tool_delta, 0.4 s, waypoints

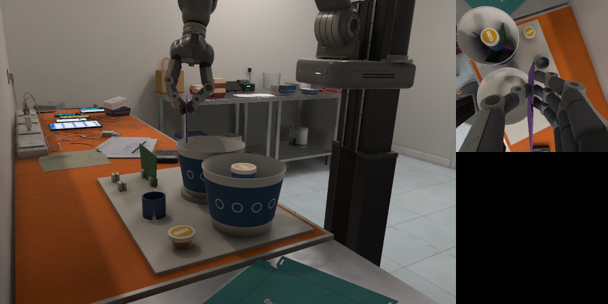R -100 133 918, -7 93 -37, -99 -10 -7, 0, tips 0 -12 175, 30 10 177, 0 10 177, -30 9 178. Base. Camera 398, 1 27 96, 100 -3 0

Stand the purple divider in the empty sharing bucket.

R485423495517505456500t500512494i500494498m500493498r500494498 B500500500
